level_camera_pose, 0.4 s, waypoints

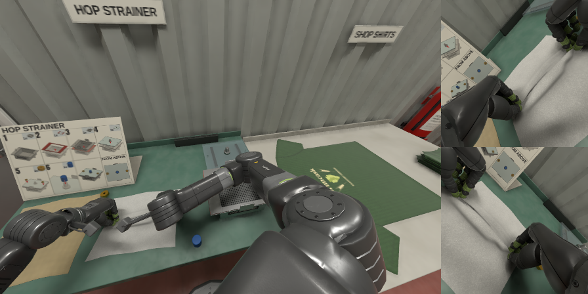R -191 552 271, -1 100 0, -42 -1 91, 0, tips 15 36 125, 21 49 125, 3 51 126, -13 47 122, -27 49 109. L -381 552 243, 1 100 1, -10 1 -99, 0, tips 17 -38 125, 22 -50 126, 3 -46 123, -12 -47 122, -28 -49 110. Base. Head -43 39. Camera 567, 1 64 77, 100 -1 0
R452638318499600500458499591000t500500500i500500500m500500500r500500500l500500500 L405638311501600501490501401000t500500500i500500500m500500500r500500500l500500500 B500500500 E500500

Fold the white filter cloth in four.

R452628321500600500458500591001t505540479i498478489m502488494 L404627314500600500490500401000t504459478i497523490m502507496
